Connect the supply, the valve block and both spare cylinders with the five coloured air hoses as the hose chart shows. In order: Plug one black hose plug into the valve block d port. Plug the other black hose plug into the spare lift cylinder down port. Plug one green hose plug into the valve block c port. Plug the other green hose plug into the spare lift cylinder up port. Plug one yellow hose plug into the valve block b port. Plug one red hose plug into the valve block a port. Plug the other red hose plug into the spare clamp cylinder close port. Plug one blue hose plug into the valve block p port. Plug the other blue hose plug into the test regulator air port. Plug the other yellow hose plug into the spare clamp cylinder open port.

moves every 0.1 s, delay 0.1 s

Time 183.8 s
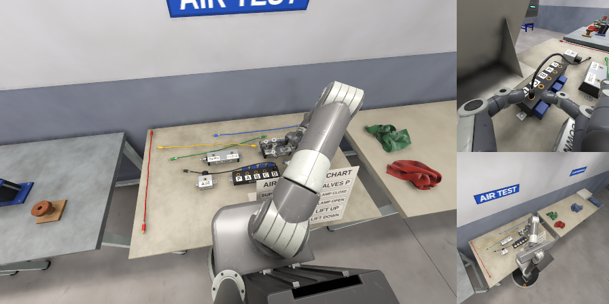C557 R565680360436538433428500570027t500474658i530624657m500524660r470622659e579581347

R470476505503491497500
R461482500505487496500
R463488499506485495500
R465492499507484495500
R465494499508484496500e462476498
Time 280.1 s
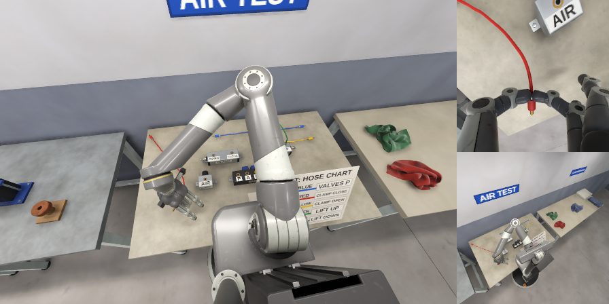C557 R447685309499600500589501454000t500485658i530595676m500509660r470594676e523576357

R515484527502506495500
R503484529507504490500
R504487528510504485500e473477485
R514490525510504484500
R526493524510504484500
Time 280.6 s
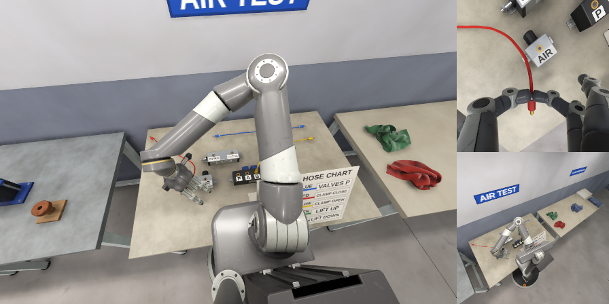C557 R455678324518598511583491445000t500485658i530595676m500509660r470594676e523565351

R534494523511505485500
R537495521511506485500e490484487
R539497519510507486500e493488490
R542498519510508487500e495490491
R544499518511508487500e494491491
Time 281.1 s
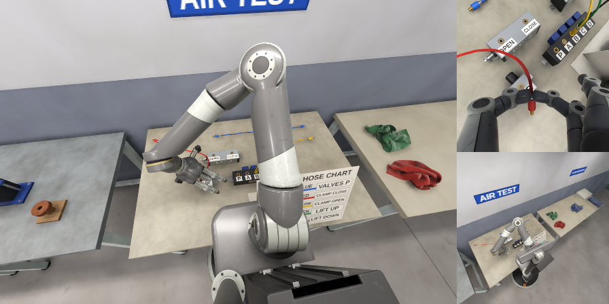C557 R476675336545586524572481433000t500485658i530595676m500509660r470594676e519556344

R544500516511508487500e493493493
R544501514512509488500e493496495
R545503513512508489500e492499498
R544504512513508489500e490503501
R542505510514508488500e486507504
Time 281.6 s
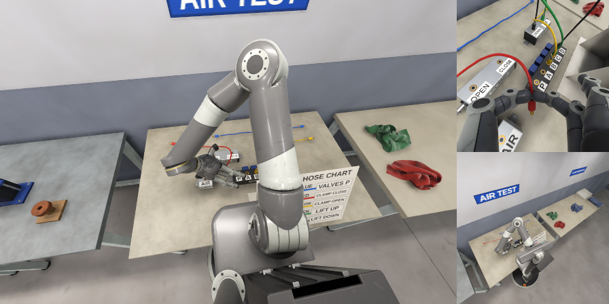C557 R501676344566568532556484419000t500485658i530595676m500509660r470594676e517554343

R540506509514507488500e484511506
R539507508514506489500e482516508
R537510507514506489500e480521511
R533511506513506490500e480525511
R527513504511505491500e484526513
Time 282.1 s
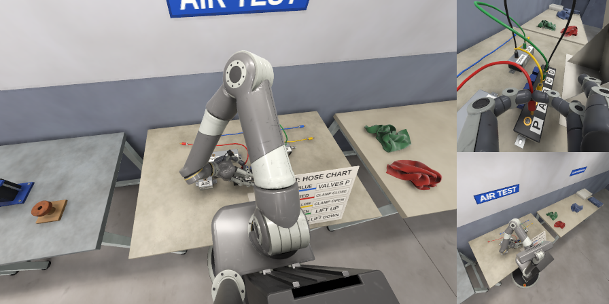C557 R522680348582545536543495410000t500485658i530595676m500509660r470594676e509563347

R521513503508503494500
R513512502504501497500
R506509500
R503506500t500512493i500499501m500481489
R501503500t500509495i500498501m500486492r500498501
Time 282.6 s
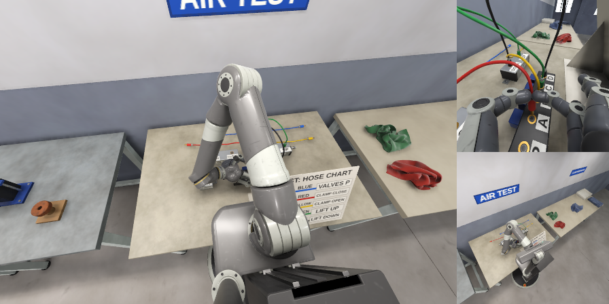C557 R529685349585537537540499408000t500485658i530595676m500509660r470594676e505571352

Rt500507496m500490494
Ri500499500r500499500
Rm500489494
Ri500501500r500501499
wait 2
R498502499501500500500
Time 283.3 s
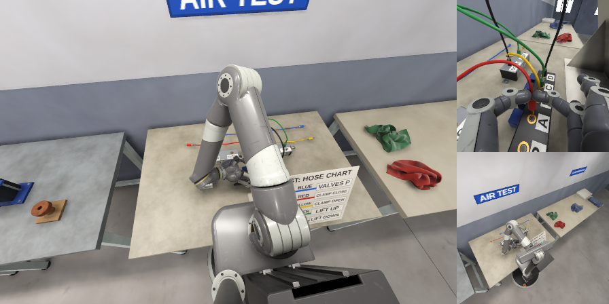C557 R529685349585537537540499408001t500485659i530594677m500509660r470593676e505571352

R496504499
R496505499
R498504500
R499504500
R499503499
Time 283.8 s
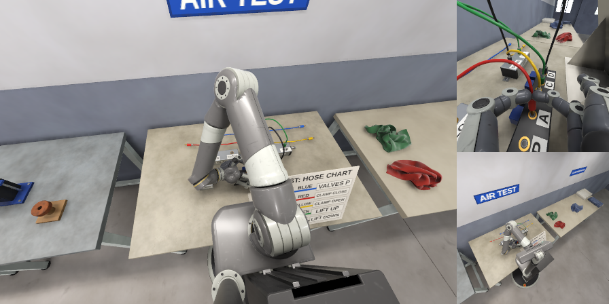C557 R527687349585537537540500408001t500485659i530594677m500509660r470594676e503574352

R499503499
R499502499
R498501499
R497501499t500508495i500501499m500487493r500501500
R495501497t500510494m500485491
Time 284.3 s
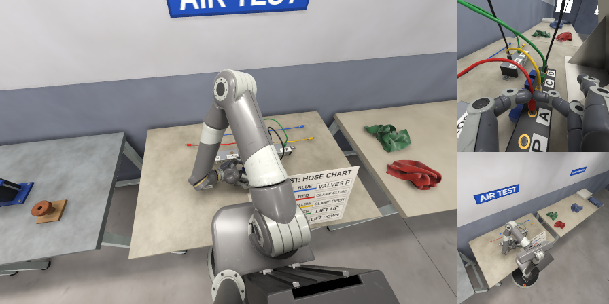C557 R527688348585537537540500408001t500485659i530594677m500509660r470594676e502575352

R492501496500500501500t500508495i500502499m500487493r500502499
R491502495t500506497i500506497m500491496r500506497e497505501
R491502494t500504498i500511494m500494497r500511494
R493502495t500506497i500513493m500493496r500513493
R496502497i500512493r500512493
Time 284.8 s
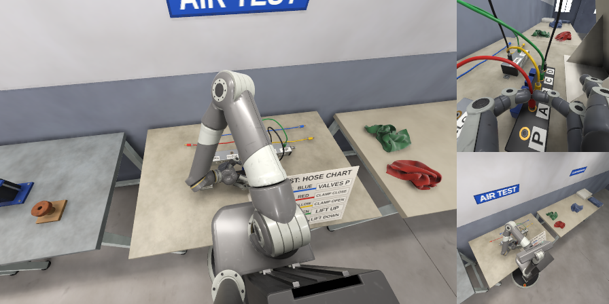C557 R523688347585537537540501408002t500484660i530602673m500509661r470602672e500576352

Ri500508495m500492495r500508495
Rt500507496m500491495
Ri500502499m500490494r500502499
hold
Rt500509495i500499501m500489493r500499501
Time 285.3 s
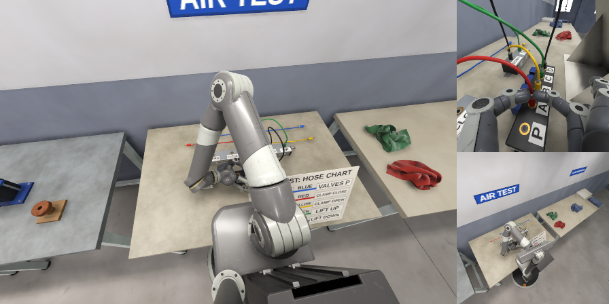C557 R523689346585537537540501408003t500484660i530612666m500510661r470612666e500576352

R501501498m500488493
R502502497t500509494i500498501m500487492r500498501
R502504497t500510494m500486492
R501506498m500486491r500498501
R499506498t500511493i500499501m500485491
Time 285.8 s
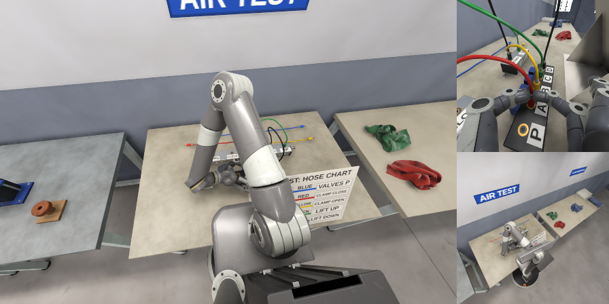C557 R524689346585537537540502408002t500483660i530610668m500509661r470610668e500577353

R497506498
R497507498t500512493i500498502m500484490r500498502
R499508498
R499507498t500513492i500497502m500483489r500497502
R499509498t500514492i500499500r500497502
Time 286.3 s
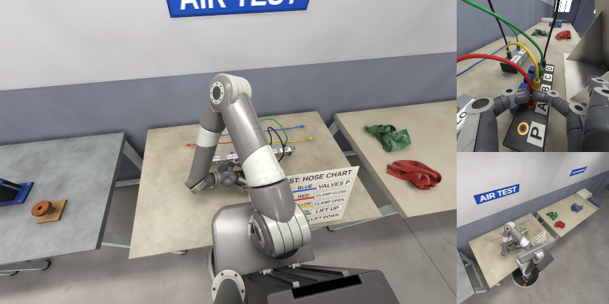C557 R524691346585537537539502408002t500483660i530608670m500509661r470608670e499579353

R499510499i500499500m500482488r500497501
Rt500515491i500498501m500481487r500498501
R498510498i500496502r500498501
hold
Rt500516490i500496502m500479486r500497502
hold
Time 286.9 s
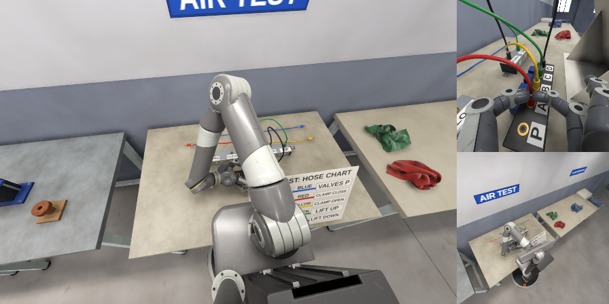C557 R524691346585536537539503408002t500483660i530603672m500508661r470604672e499579353

Rt500517490i500497502m500478485r500497502
R498506499
R498502500t500518489i500497501m500477484r500497501
R498499500i500497501m500476483
R498498499t500519488m500475482r500497501
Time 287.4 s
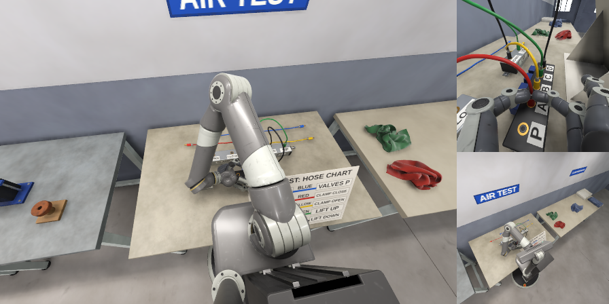C557 R524690346585537537540502408001t500484660i530599674m500509661r470599674e499578353

R498498499i500498501m500474481r500498501
R498498499
Rt500518488i500497502m500473480r500497501
hold
Rr500498501
Rt500513490i500505498m500479484r500505498
